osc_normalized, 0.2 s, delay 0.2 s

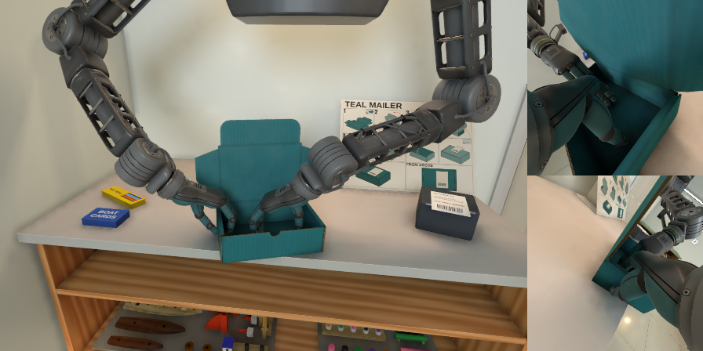R 166 -171 22, -6 15 -99, -36 92 16, 4, tips 16 48 122, 21 67 124, 4 68 123, -12 68 121. L 135 -28 18, -13 1 -99, 10 100 0, 69, tips 15 -3 124, 21 -90 126, 5 -85 124, -13 -90 121. Base. Camera 738 14 387, -92 -12 -36, -14 99 2

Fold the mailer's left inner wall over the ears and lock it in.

[-0.003, 0.005, -0.005, -0.024, -0.011, -0.006, 1.00, 0.000, 0.000, 0.000, 0.000, 0.000, 0.000, 0.000, 0.000, 0.000, 0.005, -0.007, -0.002, -0.004, 0.006, 0.086, 0.006, 0.001, -0.001, -0.27, 0.000, -0.015, 0.000, 0.000, 0.013, 0.000, 0.011, 0.100, -0.004, 0.000, 0.016, 0.000, 0.000, 0.000, 0.000]
